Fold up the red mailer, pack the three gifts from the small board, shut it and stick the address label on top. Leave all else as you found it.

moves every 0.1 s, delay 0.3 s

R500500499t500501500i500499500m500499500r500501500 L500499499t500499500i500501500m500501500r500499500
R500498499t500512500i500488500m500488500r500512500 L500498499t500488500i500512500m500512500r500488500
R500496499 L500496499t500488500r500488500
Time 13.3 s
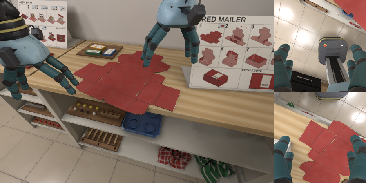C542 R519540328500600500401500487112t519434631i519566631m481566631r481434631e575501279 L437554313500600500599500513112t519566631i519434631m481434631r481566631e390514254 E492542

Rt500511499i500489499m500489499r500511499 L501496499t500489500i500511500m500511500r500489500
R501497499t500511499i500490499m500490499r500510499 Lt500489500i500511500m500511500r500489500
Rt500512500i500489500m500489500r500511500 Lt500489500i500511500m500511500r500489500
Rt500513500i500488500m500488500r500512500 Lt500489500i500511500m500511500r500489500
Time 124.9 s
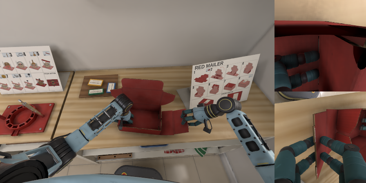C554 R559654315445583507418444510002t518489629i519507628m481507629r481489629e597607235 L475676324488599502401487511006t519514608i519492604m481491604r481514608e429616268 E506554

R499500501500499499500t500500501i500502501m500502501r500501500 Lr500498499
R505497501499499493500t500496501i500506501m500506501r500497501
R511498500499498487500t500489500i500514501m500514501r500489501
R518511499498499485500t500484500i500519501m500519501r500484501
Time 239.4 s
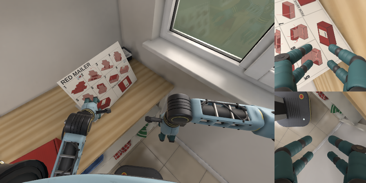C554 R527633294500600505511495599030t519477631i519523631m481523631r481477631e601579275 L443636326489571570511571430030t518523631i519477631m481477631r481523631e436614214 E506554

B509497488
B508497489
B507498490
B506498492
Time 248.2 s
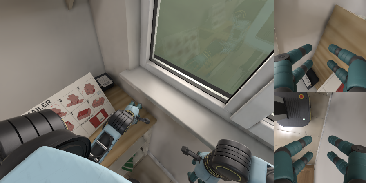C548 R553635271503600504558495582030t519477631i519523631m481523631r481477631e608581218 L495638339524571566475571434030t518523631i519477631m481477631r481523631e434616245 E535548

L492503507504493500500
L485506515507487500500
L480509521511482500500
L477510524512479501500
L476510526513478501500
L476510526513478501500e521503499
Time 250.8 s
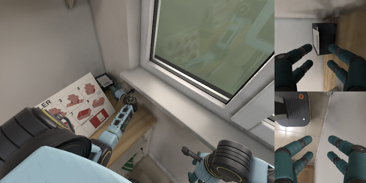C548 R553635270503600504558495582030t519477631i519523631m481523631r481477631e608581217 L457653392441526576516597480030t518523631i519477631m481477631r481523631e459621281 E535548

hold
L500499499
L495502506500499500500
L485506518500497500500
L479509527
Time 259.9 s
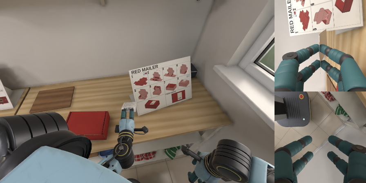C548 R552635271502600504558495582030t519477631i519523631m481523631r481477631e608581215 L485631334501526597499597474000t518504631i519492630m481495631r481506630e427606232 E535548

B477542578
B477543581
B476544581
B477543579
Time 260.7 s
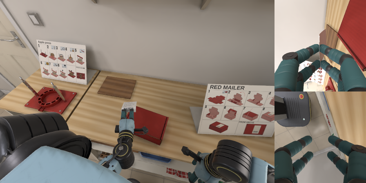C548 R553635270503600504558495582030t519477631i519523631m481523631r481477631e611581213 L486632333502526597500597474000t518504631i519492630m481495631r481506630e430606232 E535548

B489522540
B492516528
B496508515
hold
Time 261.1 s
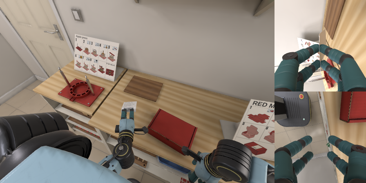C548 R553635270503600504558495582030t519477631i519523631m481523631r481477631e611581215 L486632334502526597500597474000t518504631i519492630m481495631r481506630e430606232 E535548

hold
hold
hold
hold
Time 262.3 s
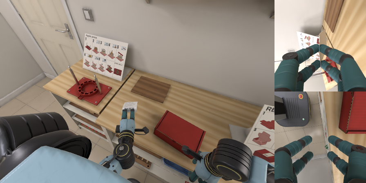C548 R554635273504600505558494582030t519477631i519523631m481523631r481477631e608581218 L488631333504526596499597474000t518504631i519492630m481495631r481506630e428606232 E535548

R536500557509501494500e496493518 L564503477500520500500
R536500557509501494500 L564503477500521500500
R536500557509501494500 L564503477500521500500
R536500557509501494500 L565502477500521499500
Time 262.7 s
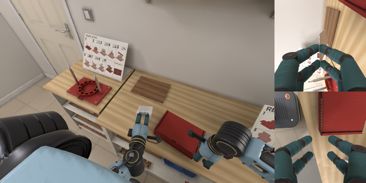C548 R565636289509599512558485580030t519477631i519523631m481523631r481477631e607580222 L507632327522526594494597475000t518504631i519492630m481495631r481506630e430609234 E535548

R535501555509501494500 L565502477500521499500
R525500540507501495500 L565502477500521499500
R515499523 L561502478500520500500
L545501483500515500500
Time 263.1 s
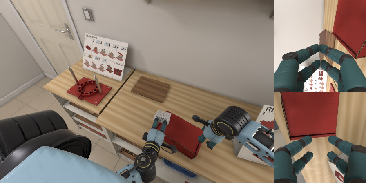C548 R576636307515597520558475578030t519477631i519523631m481523631r481477631e605578229 L527634320541526588489597477000t518504631i519492630m481495631r481506630e436613237 E535548

hold
hold
R499500500 L503500498
hold
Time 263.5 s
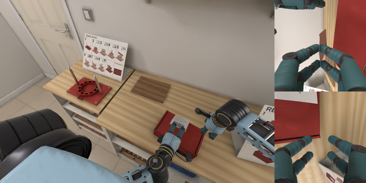C548 R581636315518595524558470576030t519477631i519523631m481523631r481477631e603578232 L545634313556526579485597479000t518504631i519492630m481495631r481506630e443616241 E535548

hold
hold
hold
R498499500
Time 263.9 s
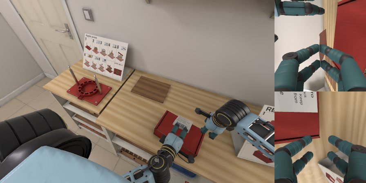C548 R582636315519595524557469576030t519477631i519523631m481523631r481477631e603578232 L547634313558526577484597479000t518504631i519492630m481495631r481506630e444616242 E535548

hold
hold
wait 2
L499511500
R497500501 L500522501
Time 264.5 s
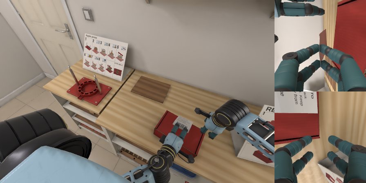C548 R582636315519595524557469576030t519477631i519523631m481523631r481477631e603578233 L547634313558526577484597479000t518504631i519492630m481495631r481506630e444617242 E535548

R490501508 L500529501499500501500
R481502517 L499529500497500502500
R473504524e481501528 L497526497495500504500
R469504528 L496522496492500505500t501492496
R468506528 L496518497490500507500
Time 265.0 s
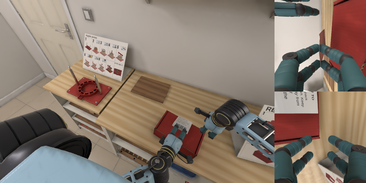C548 R581636316519595524557469576030t519477631i519523631m481523631r481477631e603578233 L547639313558526577484597479000t518504631i519492630m481495631r481506630e444617243 E535548

R469508527 L498514498489500507500e505500500
R473512523 L499509499492501506500e504501504
R478516518 L500504499e502502505
R483520513 Le501501503
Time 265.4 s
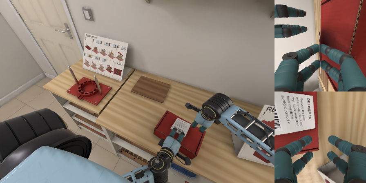C548 R573638324519595524558470576030t519477631i519523631m481523631r481477631e596579242 L547647312556534575480594473000t518504631i519493630m481495631r481506630e445617242 E535548

R486522509 L500500499499500501500
R490521506
R493518503
R496515501
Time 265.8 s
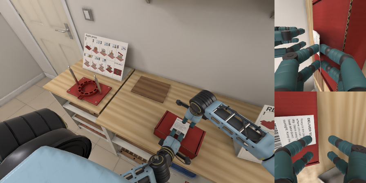C548 R566642330519595524558470576030t519477631i519523631m481523631r481477631e589580249 L546649312555542572475591467000t519504631i519493630m481495631r481506630e446617243 E535548

R499513500
R499511499 L499499499
R499510499
R500508499
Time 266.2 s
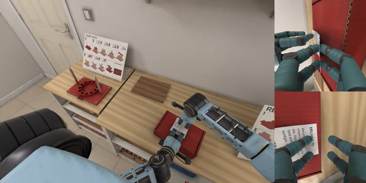C548 R563649332519595524558470576030t519477631i519523631m481523631r481477631e585583251 L547649312555542572474591466000t519504631i519493630m481495631r481506630e446617243 E535548

R500508500
hold
Rt500497501r500497501
hold
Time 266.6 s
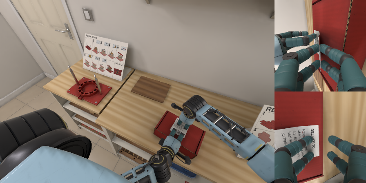C548 R563651332518595524557470576028t519479630i519523631m481523631r481479630e584584251 L547649313554542572474591466000t519505631i519493630m481495631r481506630e446618244 E535548

Rr500496501
Rt500496502r500495502 Lt500504500i500497500m500497500r500505501
Rt500495502 Lt500505500
Lt500504499m500495501r500505501
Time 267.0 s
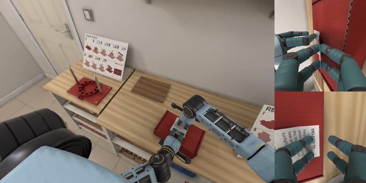C548 R563651333518595524557470576028t518479630i519523631m481523631r481479630e584584251 L547649313554542573474591467000t519505631i519493630m481495631r481506630e447618244 E535548

Rt500495502r500494502 Lt500503499i500496500m500494501r500505501
Rt500494502 Lt500500499i500496501m500494502r500505501
Rr500494502 Lt500496499i500495501m500494501
Rr500493502 Lt500495500i500495501m500494501r500502501
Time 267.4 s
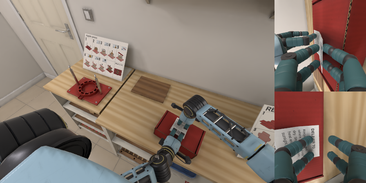C548 R563651333518595524557470576028t518479630i519523631m481523631r481479630e584584251 L547649313554542573474591466004t519511631i519490630m481492631r481511631e447618244 E535548

Rt500494502 Lt500496501i500495501m500495501r500498501
Rt500493502
hold
Rr500492502
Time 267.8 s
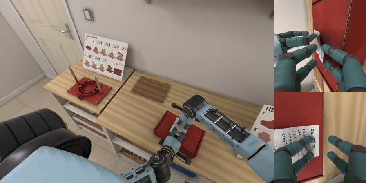C548 R563651333518595524557470576028t518478631i519523631m481523631r481478631e584584251 L547649313555542572474591466007t519509631i519485631m481485633r481514631e447618244 E535548

Rt500493502
Rt500492502
Rr500492503
Rr500491503
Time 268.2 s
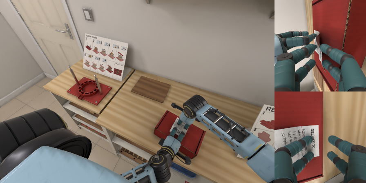C548 R563651333518595524557470576029t518478631i519523631m481523631r481478631e584584252 L547649312555542572474591466008t519507632i519483631m481483633r481512632e447617244 E535548

hold
Rt501492502
L501501502
Rr500491502
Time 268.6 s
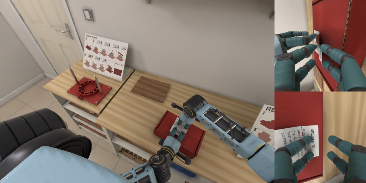C548 R563651333518595524557470576029t518478631i519523631m481523631r481478631e584584252 L547649312555542572474591466008t519507632i519483631m481483633r481512632e447617244 E535548

Rt500492502
Lt500501499i500496500m500495500r500501499
Rt500491502r500490502 Lt500502498r500502499
Lt500504499i500496500m500495500r500503499
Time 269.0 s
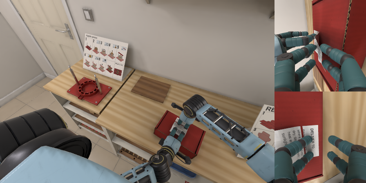C548 R563651333518595524557470576029t519478631i519523631m481523631r481478631e584584252 L547649313555542572474591466008t519507632i519483631m481483633r481511632e447618244 E535548

Li500495500m500495500r500501499
Lt501501500i500495500m500495500r500499499
L498500498499500500500t501498501i500488500m500488500r500496499
R500508499 L494499493498500501500t501496502i500488500m500488500r500494500
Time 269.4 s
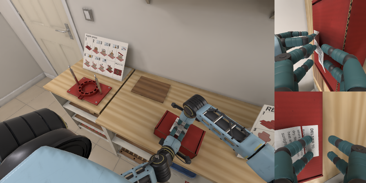C548 R563651333518595524557470576030t519477631i519523631m481523631r481477631e584584252 L547649313555542572474591466015t519509630i519479632m481477633r481514631e447618244 E535548

L491499488497500502500t500494501i500488499m500488499r500493499
L487498484496500503500t500494501i500489499m500490499r500492499
L483497481495500504500t499494498r500493497
L478496480494500504500t499496496
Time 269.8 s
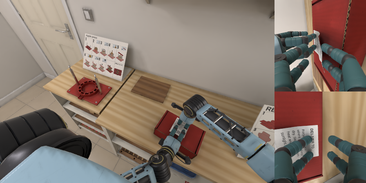C548 R563651333518595524557470576030t519477631i519523631m481523631r481477631e584584251 L546649312555543572474590465025t519508632i519467632m481466633r481512632e446617244 E535548

Rt500505499i500495499m500495499r500506499 L467496481493500505500t499500496r500500498
Rt500517496i500484495m500484495r500523494 L449496485491499507500t500504497r500505499
Rt500526491i500471487m500471487r500538486 L434495489490499508500t501503496r500507499
Rt500522491i500471485m500472485r500534484 L426495494489499509500t501502498r500507499
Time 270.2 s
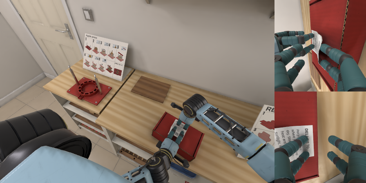C548 R562650332516596523558472577038t519468632i519523631m481523631r481468632e584584251 L542649308553549569471587461032t518507632i519459631m481459632r481508632e443616241 E535548

Rt500491504i500515505m500515505r500488505 L437496498490500508500t501499500e448480503
Rr500483506 L458497498t501496502r500501499e465486505
Rt500488504 Lt501493503r500496500
Rt500489503 Lt500491502r500493501
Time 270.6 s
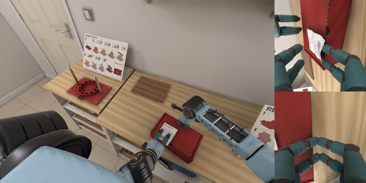C548 R563653332518595524558470576000t519491626i519502623m481505625r481494625e583585251 L523648304548560564464580452035t519510629i519458631m481458632r481515630e429611237 E535548

Rt500491502r500493502 Lt499495502
Rt500490502r500493502 Lt498501502r500493501
Rt500490502r500492502 Lt498508501
Rt500490502
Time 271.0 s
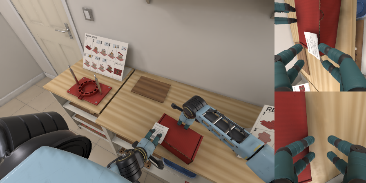C548 R563652333518595524558469576024t519482630i519522631m481522631r481481630e584585251 L516648304547564561461577449027t520502632i519458631m481458632r481511631e420607239 E535548

Rt500490502r500492502
Rt500490502 L499499498
Rr500492501
hold
